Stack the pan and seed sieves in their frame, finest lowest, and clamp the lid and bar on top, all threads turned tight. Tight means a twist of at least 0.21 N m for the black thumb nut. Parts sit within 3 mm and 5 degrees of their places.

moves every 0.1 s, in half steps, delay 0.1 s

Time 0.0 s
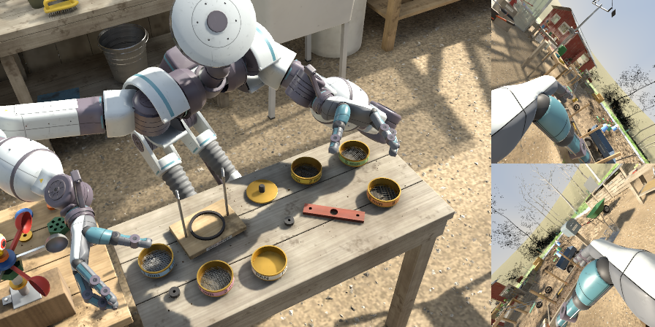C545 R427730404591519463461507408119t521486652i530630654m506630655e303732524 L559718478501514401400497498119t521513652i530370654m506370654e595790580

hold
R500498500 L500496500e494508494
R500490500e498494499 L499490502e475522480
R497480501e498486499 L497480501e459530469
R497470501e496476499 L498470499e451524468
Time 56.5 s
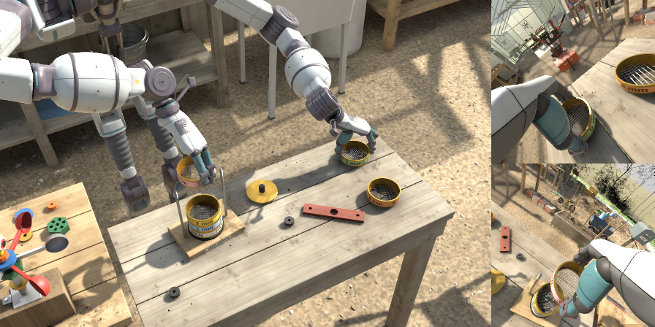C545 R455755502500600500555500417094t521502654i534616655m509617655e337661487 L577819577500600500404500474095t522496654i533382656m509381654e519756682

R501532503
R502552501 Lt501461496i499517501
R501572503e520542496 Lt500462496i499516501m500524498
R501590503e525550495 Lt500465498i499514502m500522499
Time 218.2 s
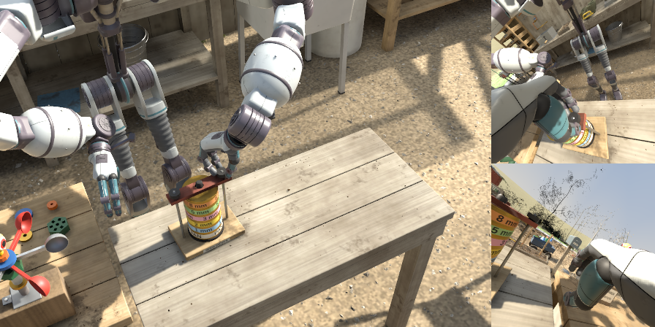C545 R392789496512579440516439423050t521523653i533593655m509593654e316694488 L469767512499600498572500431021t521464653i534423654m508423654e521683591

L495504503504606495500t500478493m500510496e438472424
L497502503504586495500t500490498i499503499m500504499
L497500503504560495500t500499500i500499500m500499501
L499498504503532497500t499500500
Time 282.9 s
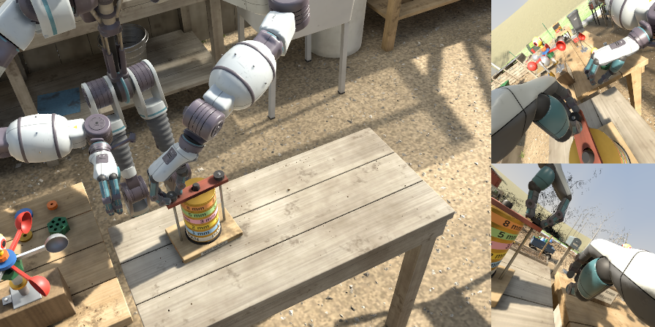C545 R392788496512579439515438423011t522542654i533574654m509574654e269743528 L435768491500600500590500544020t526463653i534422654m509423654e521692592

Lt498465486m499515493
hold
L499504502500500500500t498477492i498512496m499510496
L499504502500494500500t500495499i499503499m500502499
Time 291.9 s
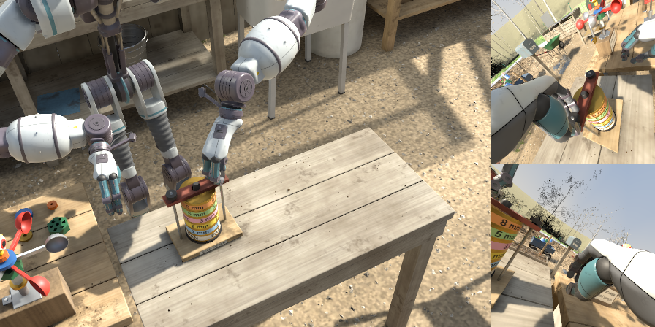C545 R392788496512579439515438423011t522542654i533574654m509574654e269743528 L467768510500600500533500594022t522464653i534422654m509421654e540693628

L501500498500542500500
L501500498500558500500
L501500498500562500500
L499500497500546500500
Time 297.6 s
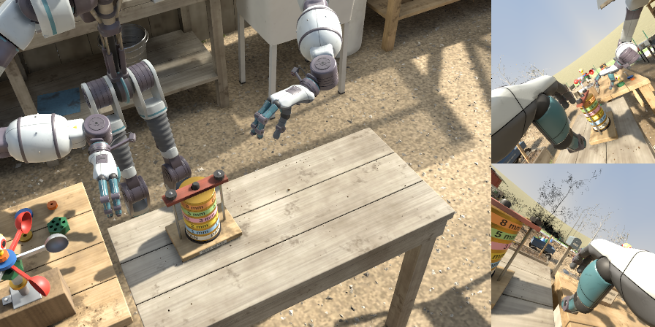C545 R392788496512579440515438423069t521513653i534603654m509603654e268743528 L502764545455579458558562554080t522492654i534392655m509392655e539713689

done
